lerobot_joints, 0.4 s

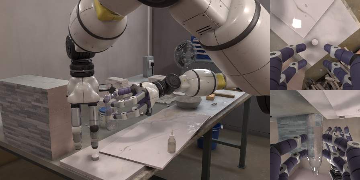R joints 77 -6 -84 71 -70 17 53, 684 514 131, 6 98 -19, -100 7 0, 45, tips 30 -35 233, 29 35 234, -29 36 234, -29 -36 234. L joints -8 129 -8 106 -55 65 161, 547 721 86, 0 0 -100, -89 45 0, 56, tips 30 41 234, 29 -41 234, -29 -40 234, -29 40 234. Torso joints 408. Camera -329 1158 501, 77 -59 -23, -61 -80 -1
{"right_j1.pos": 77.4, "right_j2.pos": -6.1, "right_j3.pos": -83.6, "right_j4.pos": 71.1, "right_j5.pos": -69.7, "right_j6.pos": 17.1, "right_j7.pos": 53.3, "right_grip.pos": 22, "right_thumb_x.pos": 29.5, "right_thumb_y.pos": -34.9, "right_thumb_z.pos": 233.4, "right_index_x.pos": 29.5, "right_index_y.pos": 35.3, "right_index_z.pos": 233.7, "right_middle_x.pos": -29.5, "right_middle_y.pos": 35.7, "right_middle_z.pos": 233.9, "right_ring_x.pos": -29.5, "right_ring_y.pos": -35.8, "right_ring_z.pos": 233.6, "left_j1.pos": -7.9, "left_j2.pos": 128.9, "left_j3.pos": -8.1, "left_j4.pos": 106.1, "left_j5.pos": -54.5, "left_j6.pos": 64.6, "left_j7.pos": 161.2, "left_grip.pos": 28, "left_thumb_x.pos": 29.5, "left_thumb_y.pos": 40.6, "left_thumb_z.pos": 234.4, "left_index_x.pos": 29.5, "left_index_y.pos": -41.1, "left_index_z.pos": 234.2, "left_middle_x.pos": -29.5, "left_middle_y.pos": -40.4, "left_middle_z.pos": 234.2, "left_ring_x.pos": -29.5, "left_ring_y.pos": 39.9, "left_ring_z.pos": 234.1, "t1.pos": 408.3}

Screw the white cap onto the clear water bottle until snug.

{"right_j1.pos": 77.4, "right_j2.pos": -6.1, "right_j3.pos": -83.6, "right_j4.pos": 71.2, "right_j5.pos": -69.7, "right_j6.pos": 17.1, "right_j7.pos": 53.3, "right_grip.pos": 15, "right_thumb_x.pos": 29.5, "right_thumb_y.pos": -20.4, "right_thumb_z.pos": 228.9, "right_index_x.pos": 29.5, "right_index_y.pos": 12.5, "right_index_z.pos": 225.9, "right_middle_x.pos": -29.5, "right_middle_y.pos": 12.0, "right_middle_z.pos": 226.0, "right_ring_x.pos": -29.5, "right_ring_y.pos": -12.4, "right_ring_z.pos": 226.1, "left_j1.pos": -7.7, "left_j2.pos": 129.0, "left_j3.pos": -8.2, "left_j4.pos": 106.4, "left_j5.pos": -54.8, "left_j6.pos": 64.5, "left_j7.pos": 161.3, "left_grip.pos": 28, "left_thumb_x.pos": 29.5, "left_thumb_y.pos": 40.7, "left_thumb_z.pos": 234.4, "left_index_x.pos": 29.5, "left_index_y.pos": -41.2, "left_index_z.pos": 234.2, "left_middle_x.pos": -29.5, "left_middle_y.pos": -40.2, "left_middle_z.pos": 234.1, "left_ring_x.pos": -29.5, "left_ring_y.pos": 40.0, "left_ring_z.pos": 233.9, "t1.pos": 408.3}
